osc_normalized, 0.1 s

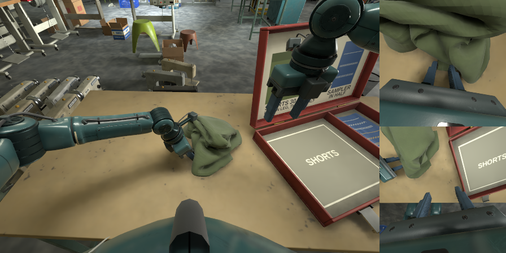R 425 -224 261, 1 1 -100, 18 -98 -1, 59. L 494 1 18, 17 -37 -91, -91 -40 -1, 28. Base. Head 0 45. Camera 111 0 535, 71 0 -71, 0 -100 0

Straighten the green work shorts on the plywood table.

[0.000, 0.000, 0.000, 0.000, 0.000, 0.000, -0.07, -0.002, 0.001, -0.001, 0.000, 0.000, 0.000, 0.59, 0.000, 0.000, 0.000, 0.000, 0.000]
